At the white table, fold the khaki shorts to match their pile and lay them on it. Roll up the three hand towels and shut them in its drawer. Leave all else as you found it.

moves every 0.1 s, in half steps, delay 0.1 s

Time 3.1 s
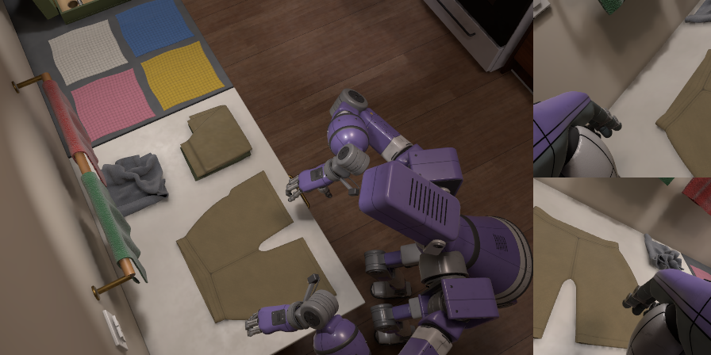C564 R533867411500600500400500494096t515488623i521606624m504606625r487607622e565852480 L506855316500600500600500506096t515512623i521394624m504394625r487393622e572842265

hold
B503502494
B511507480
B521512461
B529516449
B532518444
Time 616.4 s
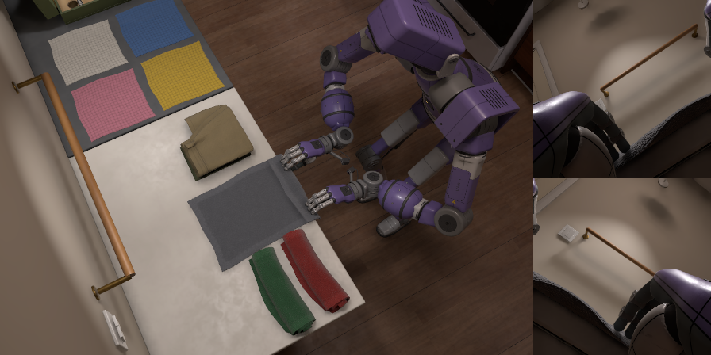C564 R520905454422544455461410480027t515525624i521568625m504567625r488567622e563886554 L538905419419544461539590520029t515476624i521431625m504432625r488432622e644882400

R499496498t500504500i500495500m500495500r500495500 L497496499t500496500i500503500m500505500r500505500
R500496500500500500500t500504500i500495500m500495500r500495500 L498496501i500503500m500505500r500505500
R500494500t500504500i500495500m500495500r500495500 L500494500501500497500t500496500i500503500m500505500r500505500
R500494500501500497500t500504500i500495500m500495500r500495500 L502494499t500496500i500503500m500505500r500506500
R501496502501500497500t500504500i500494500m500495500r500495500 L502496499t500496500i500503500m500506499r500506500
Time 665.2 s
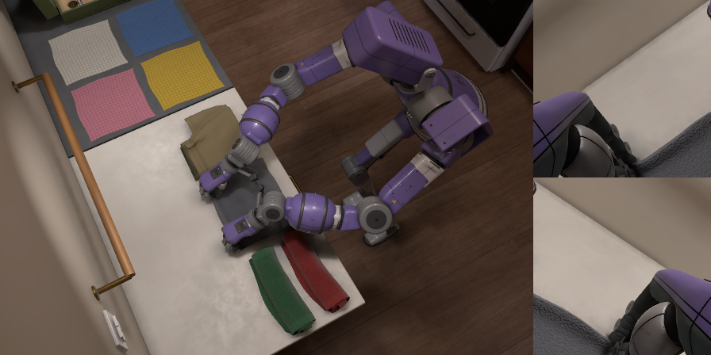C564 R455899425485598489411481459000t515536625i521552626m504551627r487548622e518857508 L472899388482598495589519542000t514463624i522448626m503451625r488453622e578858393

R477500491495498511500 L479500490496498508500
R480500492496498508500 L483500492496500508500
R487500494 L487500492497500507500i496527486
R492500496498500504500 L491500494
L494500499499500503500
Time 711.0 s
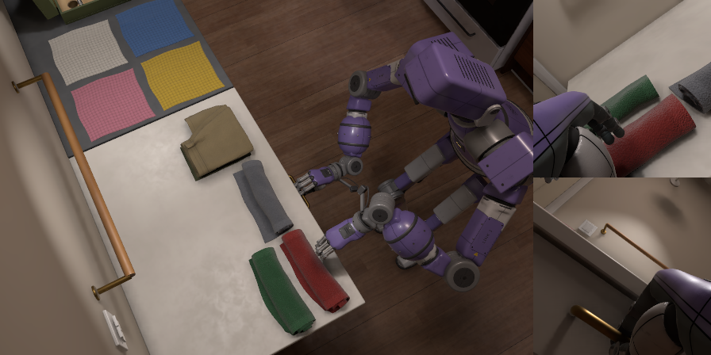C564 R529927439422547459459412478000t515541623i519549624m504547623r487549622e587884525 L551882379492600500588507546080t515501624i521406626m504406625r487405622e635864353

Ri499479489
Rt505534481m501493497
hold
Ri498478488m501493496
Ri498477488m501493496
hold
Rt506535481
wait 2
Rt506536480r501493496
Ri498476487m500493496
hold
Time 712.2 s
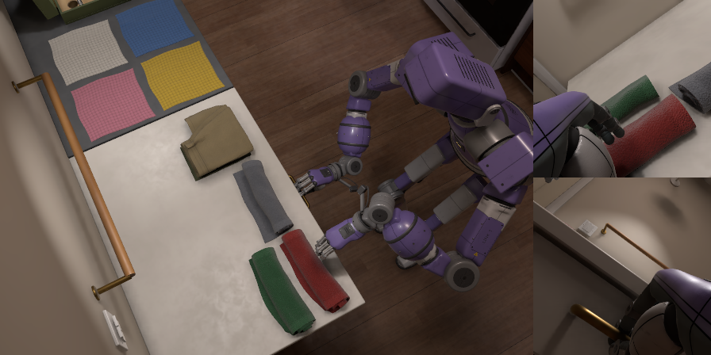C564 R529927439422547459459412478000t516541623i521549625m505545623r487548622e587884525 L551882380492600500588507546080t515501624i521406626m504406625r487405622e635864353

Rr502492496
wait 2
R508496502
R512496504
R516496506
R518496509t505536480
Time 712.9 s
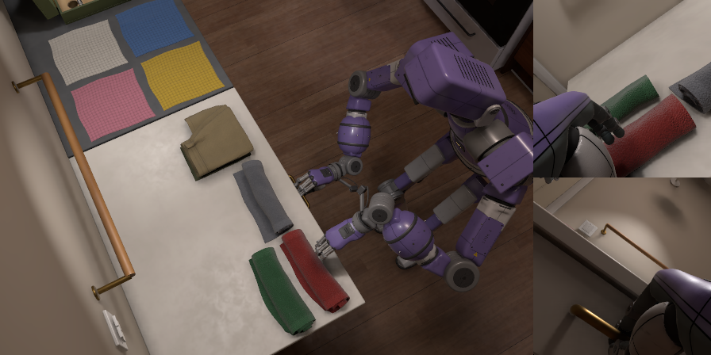C564 R529927439422547459459412478000t516540623i520549625m507545623r487547622e587883525 L551882379493600500588507546080t515501624i521406626m504406625r487405622e635864353

R520496508
R520496508
R520496508
R520496508
R517496508i498476486r503491495
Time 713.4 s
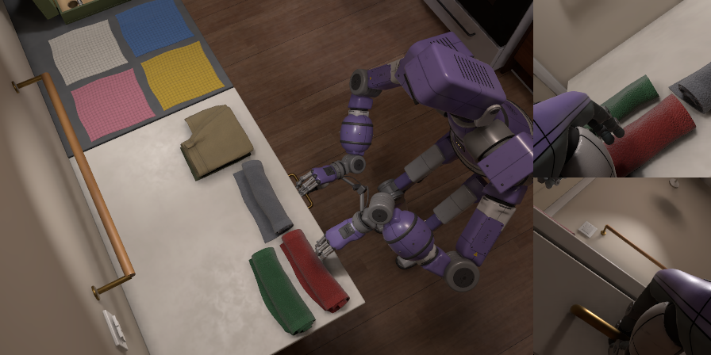C564 R533927441422547459459412478000t516540623i520549625m507545623r487547622e588883527 L551882379493600500588507546080t515501624i521406626m504406625r487405622e635864353

R517496508
R520496508
R520496508r501493496
R520496508
R519496507
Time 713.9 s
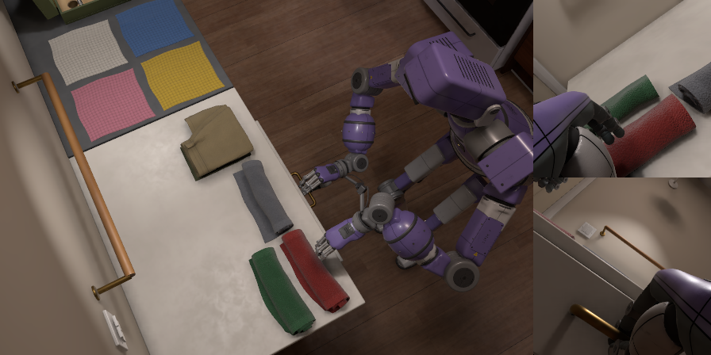C564 R535927442422547459459412478000t516540623i521549625m507545623r489548622e589883529 L551882380493600500588507546080t515501624i521406626m504406625r487405622e635864353

R519496507
R519496507
R519496507i498476486
Rt506535481
hold
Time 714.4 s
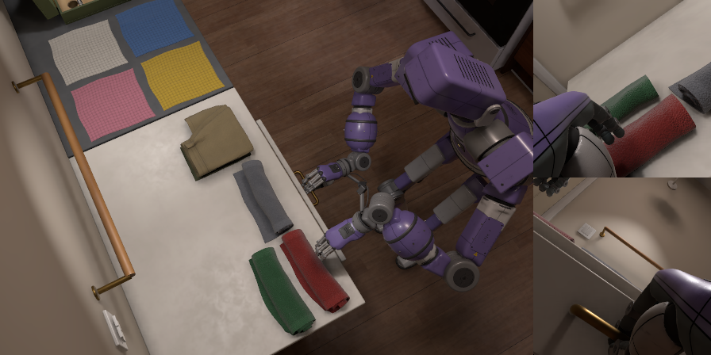C564 R537927444422547459459412478000t516540623i521549625m507545623r488548622e590883530 L551882380493600500588507546080t515501624i521406626m504406625r487405622e635864353

hold
R511496502t504537479i498478488r500495497
R515496504
R520496508
R527496511
R531496513
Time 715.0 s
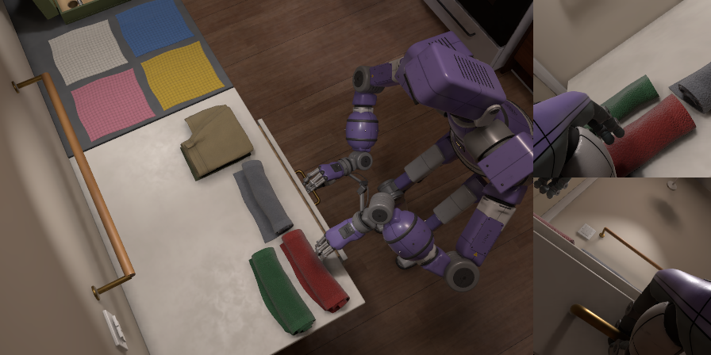C564 R539927445422547459459412478000t516541623i521549625m507545623r487548622e591883531 L551882379493600500588507546080t515501624i521406626m504406625r487405622e635864353

R533496514
R534496515
R536496517
R537496516
R537496516
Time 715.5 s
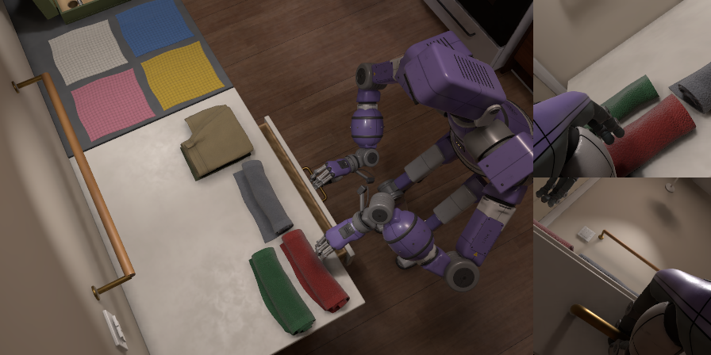C564 R547927449422547459459412478000t516541623i521549625m507545623r487548622e594882534 L551882380493600500588507546080t515501624i521406626m504406625r487405622e635864353

R536496517
R534496515
R537496516
R537496516
R537496516
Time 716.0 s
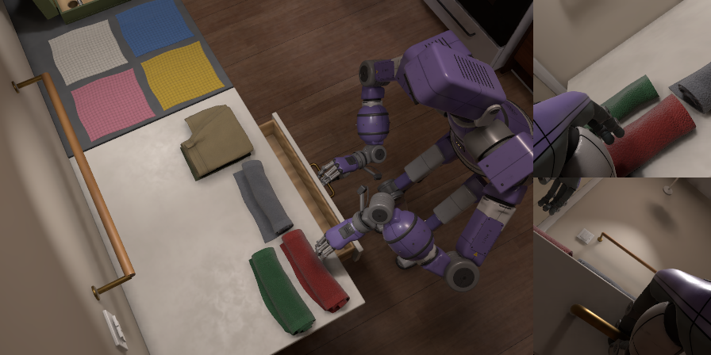C564 R553927452422547459459412478000t516541623i521549625m507545623r487548622e597881537 L551882380493600500588507546080t515501624i521406626m504406625r487405622e635864353

R537496516
R537496516
R534496515
R536498514
R537498516
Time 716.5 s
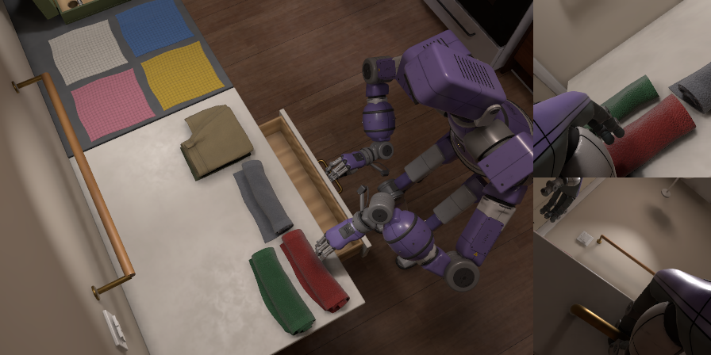C564 R560927456422547459459412478000t516541623i521549625m507545623r487548622e600881540 L551882380493600500588507546080t515501624i521406626m504406625r487405622e635864353

R537496516
R537496516
R534498515
R532498512
R528498510
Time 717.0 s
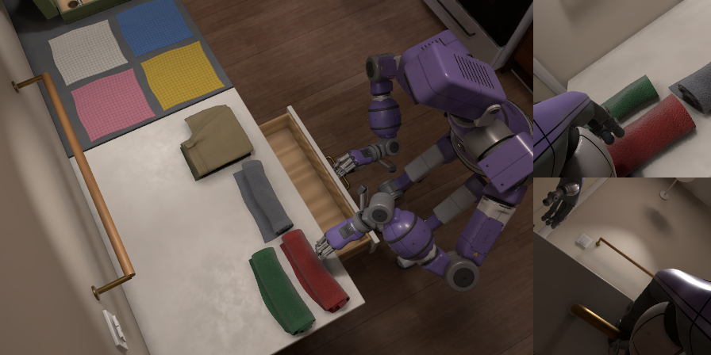C564 R566927459422547459459412478000t516541623i521549625m507545623r487548622e603880542 L551882380492600500588507546080t515501624i521406626m504406625r487405622e635864353

R523498509
R519498507
hold
hold
R511498502
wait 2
R515498504
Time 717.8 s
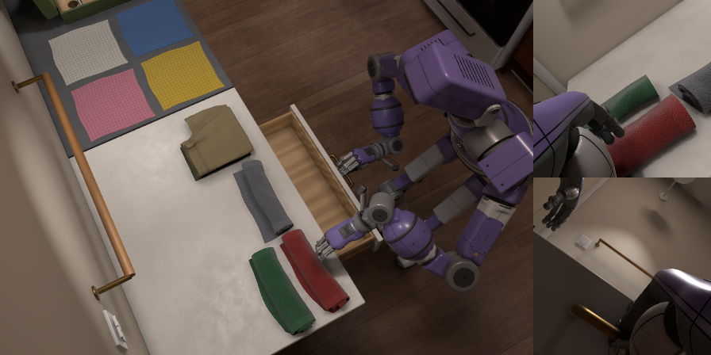C564 R568927460422547459459412478000t516541623i521549625m507545623r487548622e603880542 L551882380492600500588507546080t515501624i521406626m504406625r487405622e635864353

R519498507
R522496507
R522496507
R522498507
R522498507
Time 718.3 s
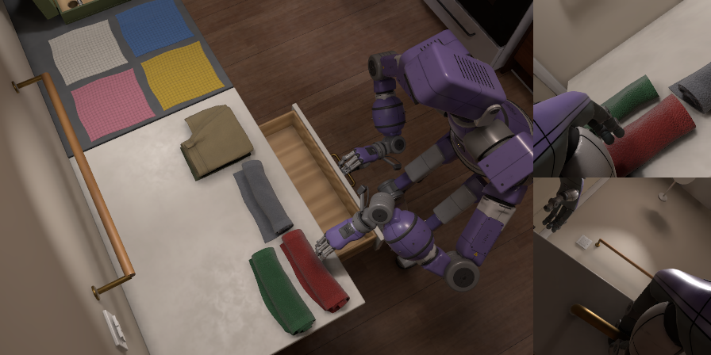C564 R570927461422547459459412478000t516541623i521549625m507545623r487548622e605880543 L551882380493600500588507546080t515501624i521406626m504406625r487405622e635864353

R522496507
R522496507
R522496507
R522496507
R522496507
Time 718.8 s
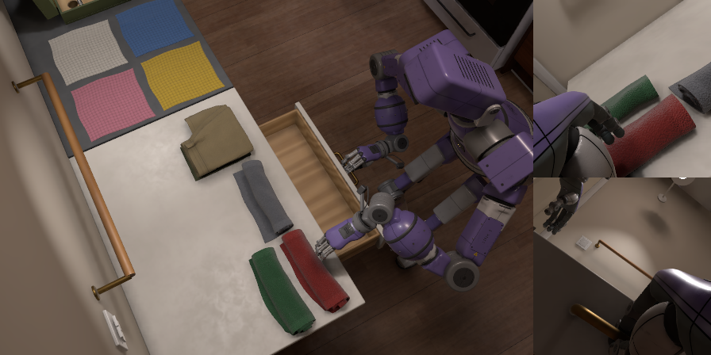C564 R573927463422547459459412478000t516541623i521549625m507545623r487548622e606879544 L551882380493600500588507546080t515501624i521406626m504406625r487405622e635864353

R521496505
R521496505
R522496507
R522496507
R522496507
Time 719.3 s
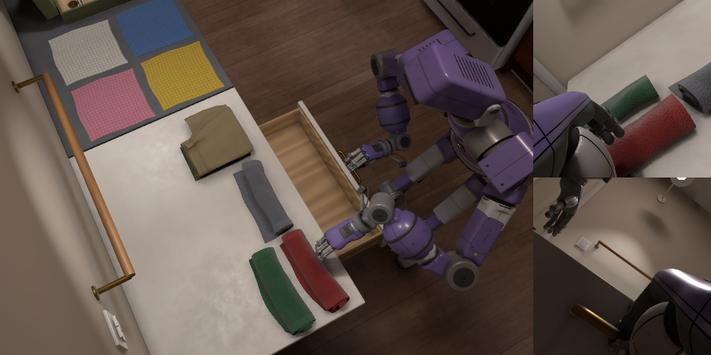C564 R576927464422547459459412478000t516541623i521549625m507545623r487548622e607879545 L551882380493600500588507546080t515501624i521406626m504406625r487405622e635864353

R522496507
R522496507
R522496507
R522496507
R522496507
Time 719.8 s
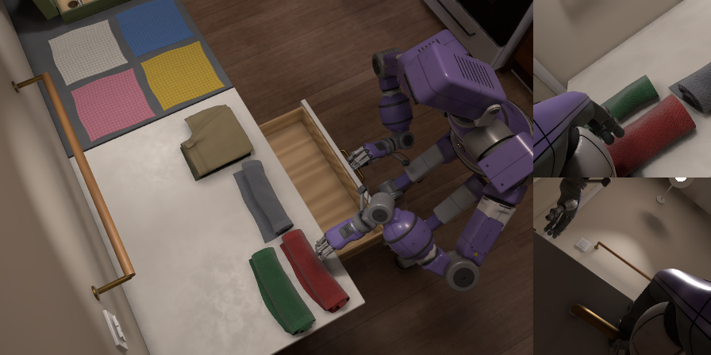C564 R579927466422547459459412478000t516541623i521549625m507545623r487548622e608879545 L551882380493600500588507546080t515501624i521406626m504406625r487405622e635864353

R522496507
R521496505
R521496505
R523496506
R523496506
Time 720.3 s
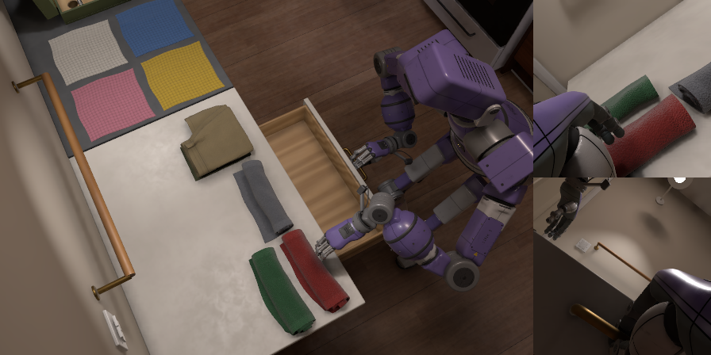C564 R581927467422547459459412478000t516541623i521549625m507545623r487548622e609878546 L551882380493600500588507546080t515501624i521406626m504406625r487405622e635864353

R523496506
R522496507
R522496507
R521496505
R522496504
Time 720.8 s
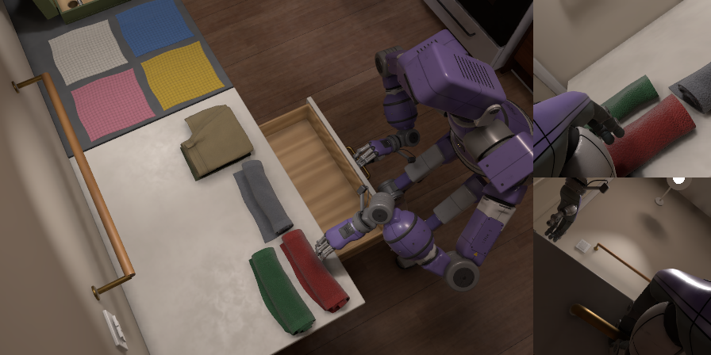C564 R584927469422547459459412478000t516541623i521549625m507545623r487548622e611878547 L551882380493600500588507546080t515501624i521406626m504406625r487405622e635864353

R523496506
R523496506
R522496507
R521496505
R523496506
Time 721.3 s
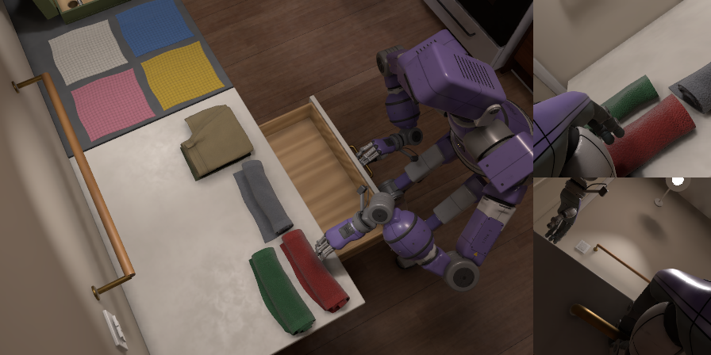C564 R587927470422547459459412478000t516541623i521549625m507545623r487548622e612878547 L551882380493600500588507546080t515501624i521406626m504406625r487405622e635864353

R523496506
R523496506
R521496505
R522496504
R523496506
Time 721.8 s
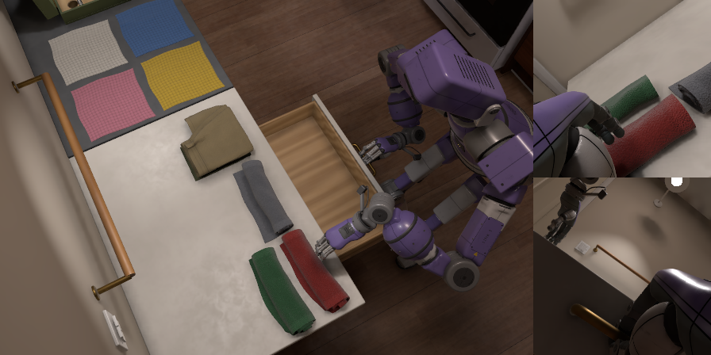C564 R590927472422547459459411478000t516541623i521549625m507545623r487548622e613878548 L551882380493600500588507546080t515501624i521406626m504406625r487405622e635864353

R523496506
R523496506
R522496504
R522496504
R522496504
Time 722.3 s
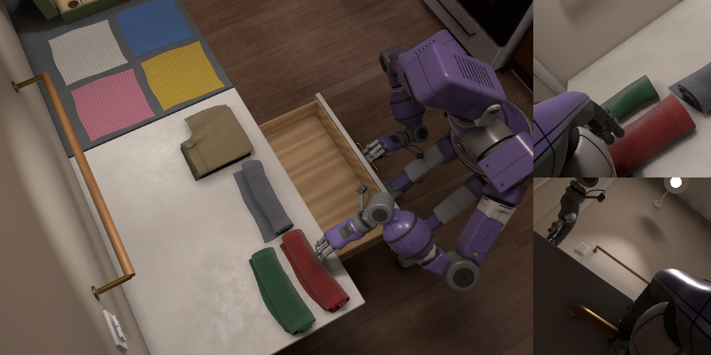C564 R592927473422547459459412478000t516541623i521549625m507545623r487548622e614877548 L551882380493600500588507546080t515501624i521406626m504406625r487405622e635864353

R523496506
R523496506
R523496506
R523496506
R522496504
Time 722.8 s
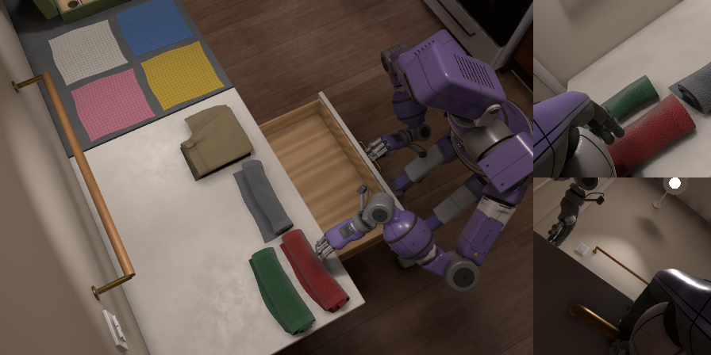C564 R595927475422547459459412478000t516541623i521549625m507545623r487548622e616877548 L551882380493600500588507546080t515501624i521406626m504406625r487405622e635864353

R522496504
R522496504t505537479
R523496506
R523496506
R523496506
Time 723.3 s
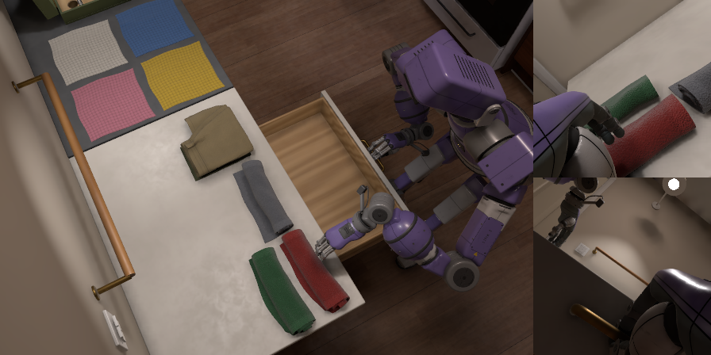C564 R598927476422547459459411478000t516541623i521549625m507545623r487548622e617877549 L551882380493600500588507546080t515501624i521406626m504406625r487405622e635864353

R522496504
R521496503
R518496502
hold
hold
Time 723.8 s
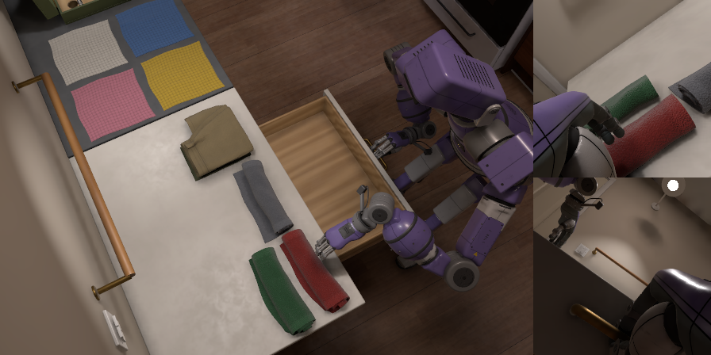C564 R600927477422547459459411478000t516541623i521549625m507545623r487548622e618877549 L551882380493600500588507546080t515501624i521406626m504406625r487405622e635864353

hold
R502500499500500500500
hold
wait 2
R500500500500500500500
hold
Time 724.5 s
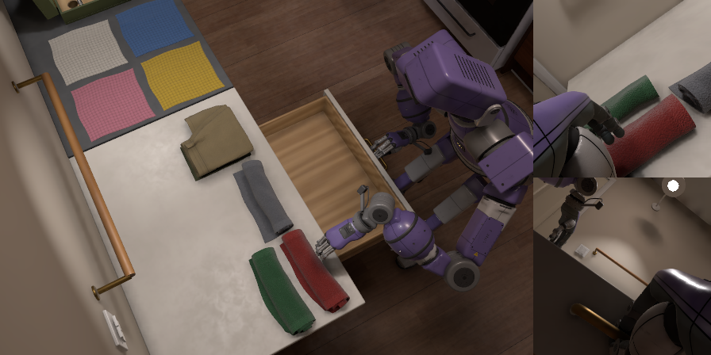C564 R600927477422546458459411478000t516541623i521549625m507545623r487548621e618877549 L551882380492600500588507546080t515501624i521406626m504406625r487405622e635864353

hold
Rt504535478i498478488m498494496
Rt503527485i498484492m498496497r501497499
Rt500508496i500496498m499500500r500499500
Rt500497500i501502501m500502501r500501500
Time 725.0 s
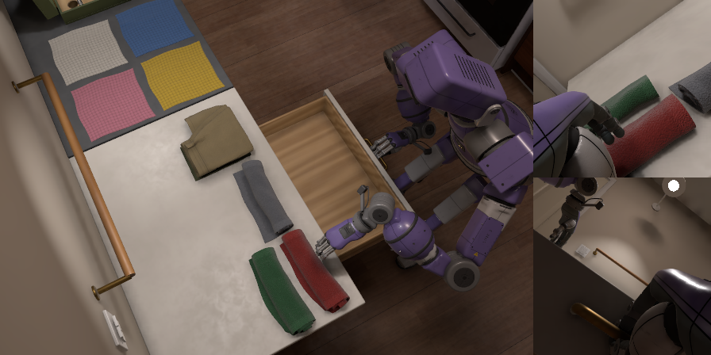C564 R600927477422546458459411478000t516541622i522550625m505545623r487548622e618877549 L551882380492600500588507546080t515501624i521406626m504406625r487405622e635864353

Rt499496500i500503501m501503501r500501500
Rt499496500i500503500m501504501r500502500
Rt499496500i500503500m501504501r500503500
Rt499493500i500508500m501509501r500508500
Rt499488501i500513500m500515501r500513500
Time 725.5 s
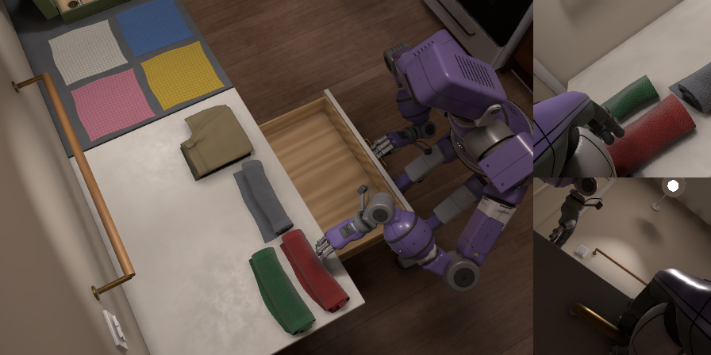C564 R600927477422546458459411478003t515535623i522556626m507551624r487552622e618877549 L551882380492600500588507546080t515501624i521406626m504406625r487405622e635864353

Rt499484502i500516500m499520502r500516500
Rt500488501i499513500m498516501
Rt500495501m498510501r500511500
Rt500499500
hold
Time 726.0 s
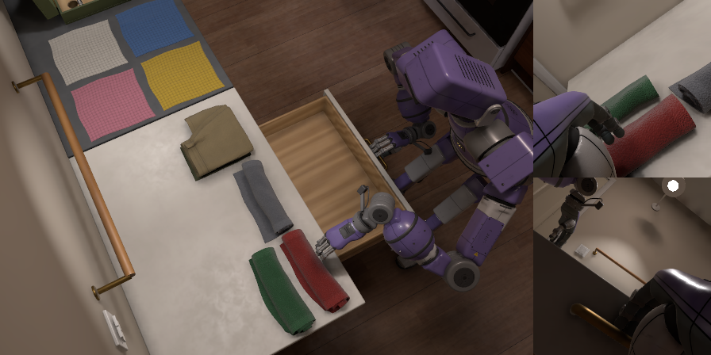C564 R600927477422546458459411478037t515520624i521573626m504572626r487572622e618877549 L551882380492600500588507546080t515501624i521406626m504406625r487405622e635864353

Rt500501500
Rm500500499
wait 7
R503500501
R509496503
R518492505500502500500
R519492507
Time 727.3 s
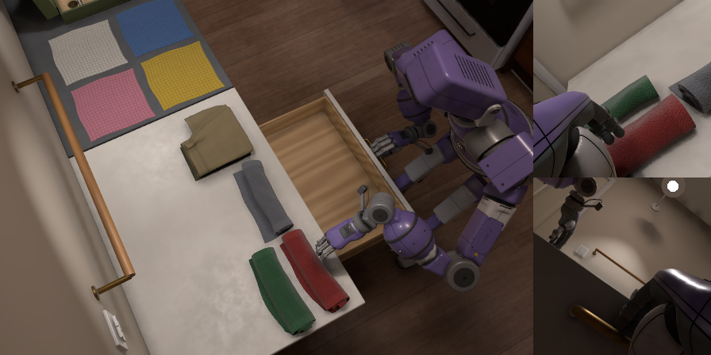C564 R602926478421546459459411478036t515521624i521573626m504572625r487573622e619877549 L551882380492600500588507546080t515501624i521406626m504406625r487405622e635864353

R517492508
R514492507
R512494507
R509496506
R505498504
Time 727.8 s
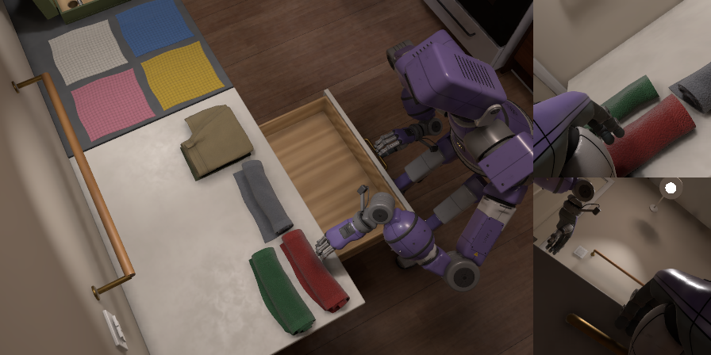C564 R606924480421546459459411478036t515521624i521573626m504572625r487573622e620876550 L551882380492600500588507546080t515501624i521406626m504406625r487405622e635864353

R503498501
hold
R500500500
hold
L500498500
R499490498e508486504 L498488501e498508516
R497472499e517468508 L498468501e498506533
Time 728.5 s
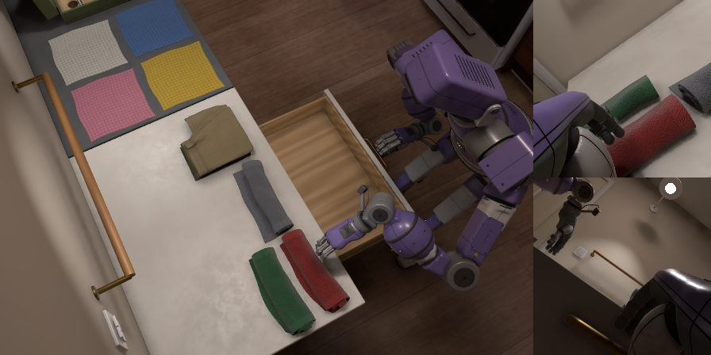C564 R606923480421546459459411478036t515521624i521573626m504572625r487573622e621875551 L551881380492600500588507546080t515501624i521406626m504406625r487405622e635865354

R497458499e521452510 L500454500498500501500e498496540
R500450500e519448511 L499446498e498486540
R500450500e517450510 L500450500e497484538
R500454500e517452508 L500456500e500482539
R503470501e520460501 L500476500e510484539
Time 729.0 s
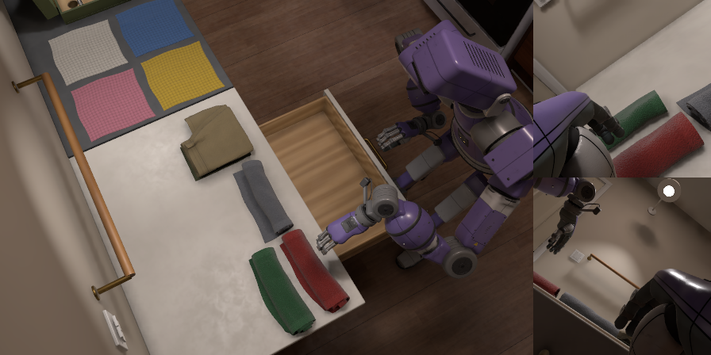C564 R605911479421546459459411478036t515521624i521573626m504572625r487573622e626862554 L551867379492600500588507546080t515501624i521406626m504406625r487405622e634862365

R506488501e518476498 L501496502502500499500e509498535
R504500502e510492501 Le504508521
hold
R498498501500500500500
hold
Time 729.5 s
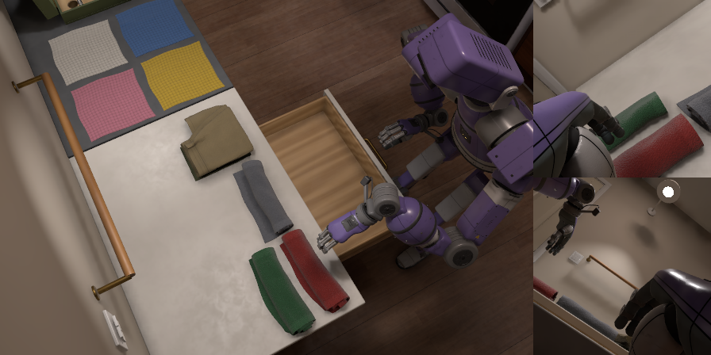C564 R606909480422547459459412478036t515521624i521573626m504572625r487573622e628859553 L551867380492600500588507546080t515501624i521406626m504406625r487405622e636862369

R499496498t500497500i500502499m500503500r500503500 Lt500503500i500497500m500496500r500497500
R494484499501500497500t500491500i500508499m500508500r500508500 L499500498t500507500i500493500m500492500r500492500
R488470501t500486500i500513500m500513500r500513500 Li500493500
R483458499502500496500t500483500i500517500m500516500r500516500 L499500496
R475450495502500496500t500482500i500517500m500517500r500517500 L500500493499498498500
